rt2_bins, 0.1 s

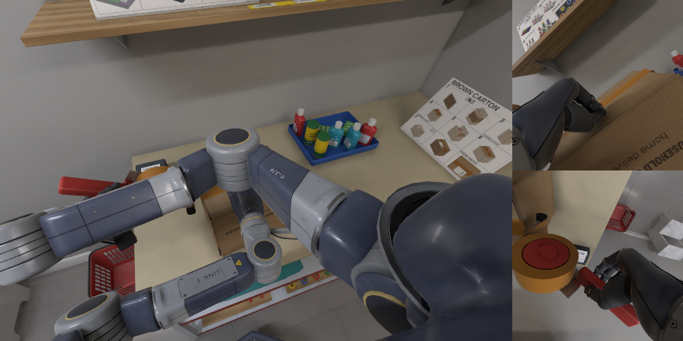R 518 90 399, 90 -41 -16, -3 31 -95, 13, tips 24 34 124, 21 66 126, 4 60 122, -12 56 121, -27 59 109. L 446 -206 274, 63 -17 -76, -74 20 -65, 0, tips 12 -49 121, 21 -50 126, 3 -54 127, -12 -47 122, -28 -49 109. Base. Head -29 50. Camera 101 -37 829, 56 -32 -77, -49 -87 0

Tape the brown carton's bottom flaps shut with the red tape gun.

0 128 130 126 120 133 137 255 128 128 128 128 128 128 128 128 128 128 128 128 128 128 128 128 128 128 128 128 128 255 128 128 128 128 128 128 128 128 128 128 128 128 128 128 128 128 128 128 128 128
